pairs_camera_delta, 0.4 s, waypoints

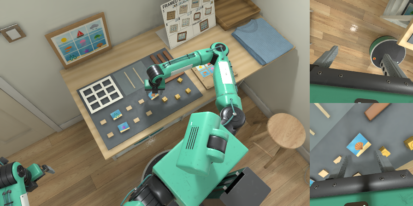R -3 -60 1261, -2 41 91, 100 -3 4, 69. L -467 316 854, -3 42 91, 74 -60 30, 110. Base. Camera 1188, 3 -42 -91

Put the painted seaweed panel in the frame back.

R: position x=-132 y=+65 z=-35 rotation rx=+0.3 ry=-8.4 rz=-17.2 | L: position x=+0 y=+0 z=+0 rotation rx=+0.1 ry=+0.0 rz=+0.0 | base forward=+0 left=+0 turn_left=+0.0
